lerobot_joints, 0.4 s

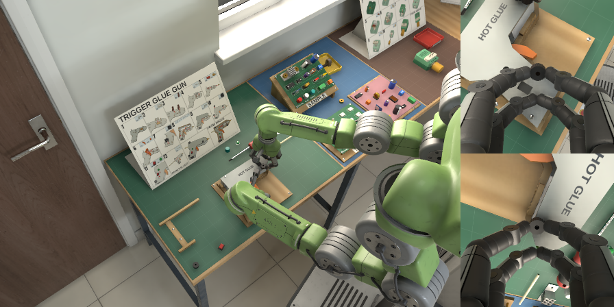R joints -16 -3 71 17 28 -102 39, 526 -88 811, 1 -6 -100, 99 16 0, 14, tips 18 -15 146, 18 15 146, -18 5 143, -18 -7 143. L joints -2 -33 81 35 58 -89 36, 472 57 815, 14 -51 -85, -97 -25 -1, 13, tips 18 15 146, 18 -14 146, -18 -6 142, -18 6 142. Torso joints 742. Base. Camera 122 643 2009, 36 -46 -81, -80 -61 0
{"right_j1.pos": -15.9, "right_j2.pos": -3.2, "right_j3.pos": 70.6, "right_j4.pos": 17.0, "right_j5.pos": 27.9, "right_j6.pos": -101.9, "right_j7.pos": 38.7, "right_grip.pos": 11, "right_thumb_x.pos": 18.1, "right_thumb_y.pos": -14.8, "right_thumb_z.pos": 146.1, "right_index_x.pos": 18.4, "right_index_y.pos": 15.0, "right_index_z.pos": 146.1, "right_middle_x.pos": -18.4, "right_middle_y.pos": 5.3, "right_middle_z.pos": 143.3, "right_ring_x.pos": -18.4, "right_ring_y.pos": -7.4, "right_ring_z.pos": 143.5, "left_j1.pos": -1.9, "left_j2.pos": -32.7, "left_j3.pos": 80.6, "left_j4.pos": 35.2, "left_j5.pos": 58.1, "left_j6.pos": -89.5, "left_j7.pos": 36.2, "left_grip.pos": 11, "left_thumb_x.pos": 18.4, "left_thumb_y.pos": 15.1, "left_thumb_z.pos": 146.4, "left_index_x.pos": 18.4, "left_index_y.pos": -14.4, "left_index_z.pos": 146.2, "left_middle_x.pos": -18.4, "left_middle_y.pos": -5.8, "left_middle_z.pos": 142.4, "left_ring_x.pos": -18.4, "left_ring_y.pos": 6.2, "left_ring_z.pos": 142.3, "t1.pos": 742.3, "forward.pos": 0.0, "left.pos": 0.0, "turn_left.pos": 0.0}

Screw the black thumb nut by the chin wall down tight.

{"right_j1.pos": -15.8, "right_j2.pos": -2.1, "right_j3.pos": 75.5, "right_j4.pos": 7.5, "right_j5.pos": 29.7, "right_j6.pos": -101.8, "right_j7.pos": 91.6, "right_grip.pos": 0, "right_thumb_x.pos": 18.2, "right_thumb_y.pos": -6.6, "right_thumb_z.pos": 142.7, "right_index_x.pos": 18.4, "right_index_y.pos": 2.6, "right_index_z.pos": 141.5, "right_middle_x.pos": -18.4, "right_middle_y.pos": 0.8, "right_middle_z.pos": 141.5, "right_ring_x.pos": -18.4, "right_ring_y.pos": -2.8, "right_ring_z.pos": 141.7, "left_j1.pos": -1.8, "left_j2.pos": -32.6, "left_j3.pos": 80.2, "left_j4.pos": 35.0, "left_j5.pos": 58.2, "left_j6.pos": -89.3, "left_j7.pos": 36.0, "left_grip.pos": 0, "left_thumb_x.pos": 18.4, "left_thumb_y.pos": 5.1, "left_thumb_z.pos": 142.0, "left_index_x.pos": 16.9, "left_index_y.pos": -1.1, "left_index_z.pos": 141.0, "left_middle_x.pos": -18.4, "left_middle_y.pos": -1.8, "left_middle_z.pos": 141.4, "left_ring_x.pos": -18.4, "left_ring_y.pos": 1.3, "left_ring_z.pos": 140.8, "t1.pos": 742.1, "forward.pos": 0.1, "left.pos": 0.0, "turn_left.pos": 0.0}
